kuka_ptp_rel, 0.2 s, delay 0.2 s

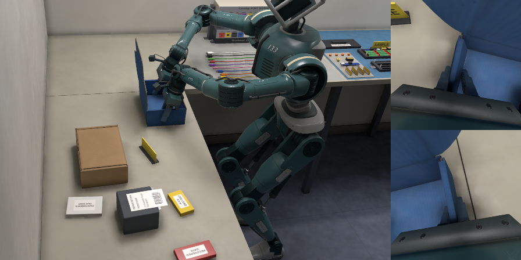R joints 85 43 -100 104 -121 66 -113, 533 -175 20, 44 2 -90, 3 -100 0, 9. L joints 92 20 -104 91 74 -73 78, 526 52 40, 31 2 -95, 4 -100 0, 27. Torso joints 340. Base. Camera 777 1595 1105, -20 -79 -58, -98 18 8

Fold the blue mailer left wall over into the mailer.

R: PTP_REL {A1 0.04, A2 0.00, A3 0.01, A4 0.13, A5 -0.05, A6 0.11, A7 0.10}
R: GRIP(6.5)
L: PTP_REL {A1 0.28, A2 0.87, A3 -0.81, A4 2.67, A5 -4.06, A6 0.17, A7 3.06}
L: GRIP(9.4)
